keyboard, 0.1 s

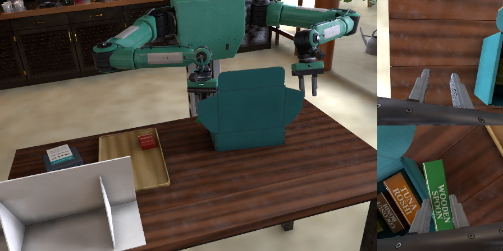R 13 621 1253, -4 98 -20, -98 0 22, 30. L 428 600 1302, 3 94 -34, -100 0 -9, 35. Base. Camera 749, -3 48 88, 100 7 0

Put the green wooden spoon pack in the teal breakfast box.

R> d28 s1 q4 x6
